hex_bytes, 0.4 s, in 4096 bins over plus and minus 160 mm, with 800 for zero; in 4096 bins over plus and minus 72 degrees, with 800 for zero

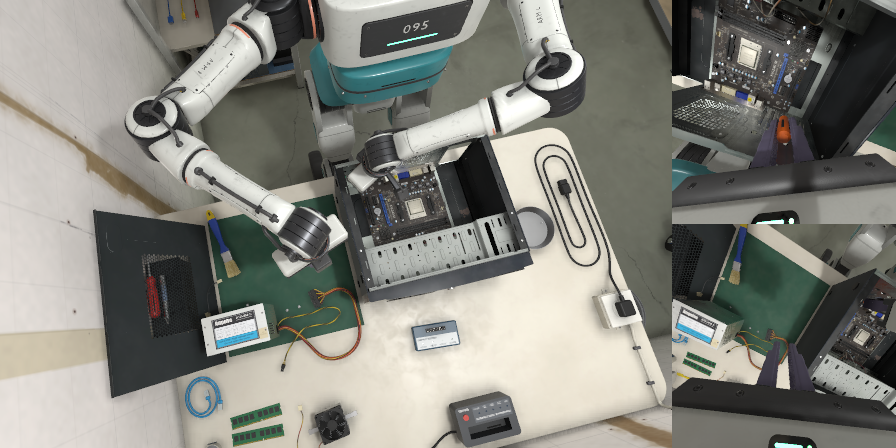R -50 819 115, 0 100 0, 83 0 56, 16. L 74 952 340, -4 99 15, -73 8 -68, 20. Base. Camera 1802, -1 97 22, 100 1 0

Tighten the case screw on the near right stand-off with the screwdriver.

800800800800800800E0A8267DA801801803805FFF800800800
